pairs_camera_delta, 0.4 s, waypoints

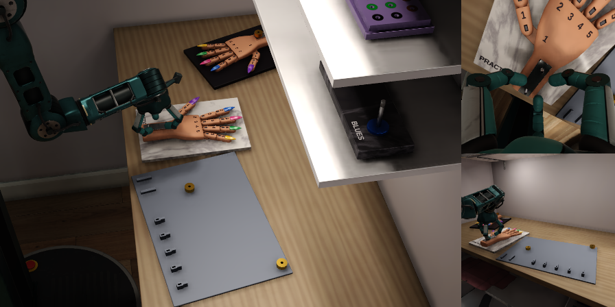R -198 -74 1928, 6 64 77, 26 73 -63, 40, tips 0 -29 137, 24 14 136, -25 14 136. Base. Camera 1389, 0 -70 -72

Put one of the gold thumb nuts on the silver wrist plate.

position x=+1 y=-21 z=-25 rotation rx=+0.3 ry=+0.2 rz=+0.3 grip=-1 thumb thumb_x=+0 thumb_y=+0 thumb_z=+0 index index_x=+0 index_y=+0 index_z=+0 middle middle_x=+0 middle_y=+0 middle_z=+0 | base forward=+0 left=+0 turn_left=+0.0
